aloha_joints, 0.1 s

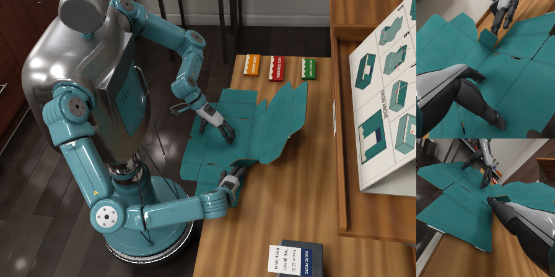R joints 38 43 -34 83 92 -67 -65, 493 -233 862, 5 17 -98, 25 95 17, 30, tips 56 104 74, 26 143 98, 4 154 102. L joints 51 23 -78 118 15 -87 67, 403 9 875, 2 -1 -100, -95 30 -2, 96, tips 15 12 123, 21 -106 124, 4 -107 125. Torso joints 330. Base. Camera 642 -919 1977, -18 63 -76, 98 17 -10
[0.897, 0.398, -1.364, 2.066, 0.254, -1.516, 1.167, 1.00, 0.015, 0.012, 0.123, 0.021, -0.106, 0.124, 0.004, -0.107, 0.125, 0.664, 0.756, -0.598, 1.444, 1.612, -1.174, -1.132, 0.31, 0.056, 0.104, 0.074, 0.026, 0.143, 0.098, 0.004, 0.154, 0.102, 0.330, 0.000, 0.000, 0.000]

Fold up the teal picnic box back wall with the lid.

[0.896, 0.397, -1.363, 2.051, 0.273, -1.510, 1.161, 1.00, 0.015, 0.012, 0.123, 0.021, -0.106, 0.124, 0.004, -0.106, 0.126, 0.748, 0.673, -0.651, 1.387, 1.608, -1.263, -1.184, 0.31, 0.055, 0.104, 0.074, 0.027, 0.144, 0.096, 0.004, 0.154, 0.102, 0.330, 0.000, 0.000, 0.000]
